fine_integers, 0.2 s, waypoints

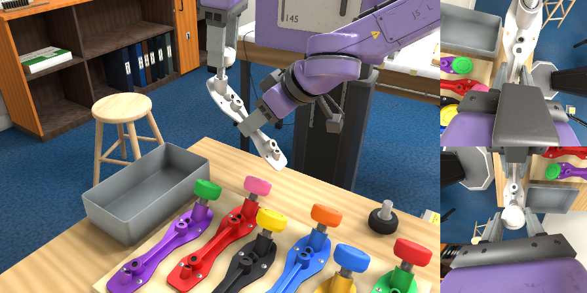R 469 -48 256, 0 -10 -100, 99 15 -2, 47. L 473 17 133, -5 -67 -74, -100 7 0, 30. Camera 1038 318 493, -70 -47 -54, -54 84 -3
46883,-4836,25598,20070,23352,-1166,4722,47333,1714,13296,17248,-18418,6624,2975

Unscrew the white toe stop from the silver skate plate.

46858,-4827,25742,22919,20461,-1073,6222,47306,1710,13358,17235,-18429,6649,0
